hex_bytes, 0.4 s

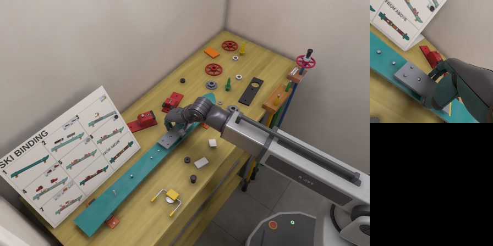R -36 956 706, 2 100 2, -79 1 62, 49, tips 15 13 122, 24 77 123, 6 77 123, -8 28 64, -17 31 56. Base. Camera 1019, 0 79 61, 100 0 0

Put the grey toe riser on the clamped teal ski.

802808866800800800A05800800800800800800800800800800800800800800800800800800
